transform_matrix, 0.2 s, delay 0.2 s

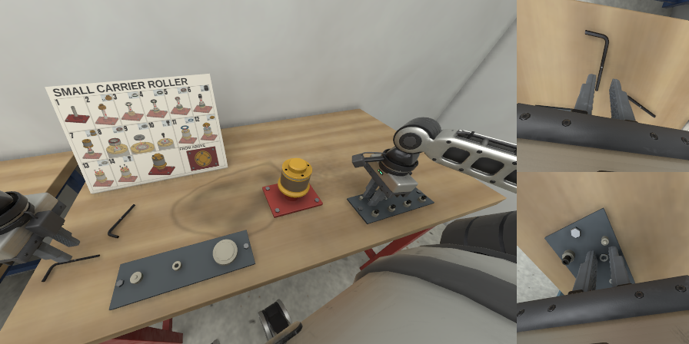R 237 -461 18, -1 0 -100, 93 -37 -1, 19. L 425 259 48, 0 0 -100, 96 -26 0, 22. Base. Camera 113 -37 419, 64 -32 -70, -45 -89 0
right matrix: 0.374 0.928 -0.008 0.237 0.928 -0.374 -0.002 -0.461 -0.004 -0.007 -1.000 0.018; gripper: 0.019
left matrix: 0.262 0.965 0.001 0.425 0.965 -0.262 0.003 0.259 0.003 0.000 -1.000 0.048; gripper: 0.022
base: 0.000 0.000 0.000

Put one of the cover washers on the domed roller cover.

right matrix: 0.368 0.930 -0.006 0.237 0.930 -0.368 -0.003 -0.461 -0.005 -0.004 -1.000 0.017; gripper: 0.013
